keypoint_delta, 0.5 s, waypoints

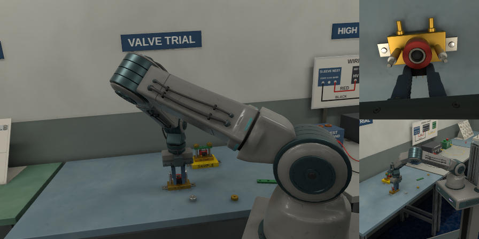R -30 447 864, 0 100 1, 99 -1 12, 21. Base. Camera 489, -1 24 97, 100 6 0

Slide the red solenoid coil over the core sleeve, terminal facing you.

R500500500483500498517500502 B500500500
